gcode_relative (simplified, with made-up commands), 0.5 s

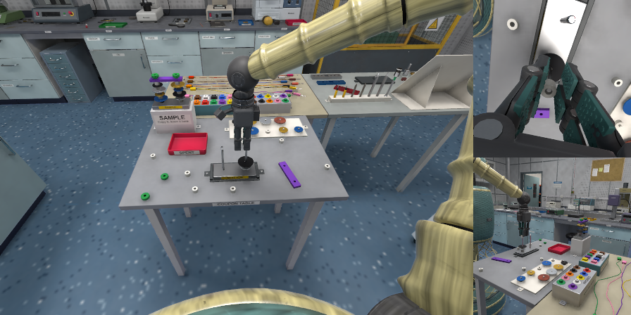R 657 -196 146, 1 0 -100, 97 -24 1, 18. Camera 129 -24 596, 70 -20 -68, -28 -96 0

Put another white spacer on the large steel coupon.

G91 G1 X0.4 Y-0.6 Z-54.3 A0.4 B0.1 C0.0 S34.5
